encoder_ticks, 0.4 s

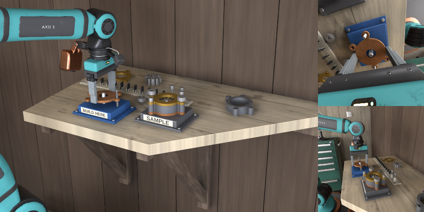R joints 22 -24 126 0 79 -105, 380 -126 61, 0 0 -100, -99 12 0, 84. Camera -925 -918 712, 83 38 -42, 41 -91 -2
2293,1771,3480,2047,2943,857,84

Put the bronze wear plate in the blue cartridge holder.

2293,1773,3492,2049,2930,857,71
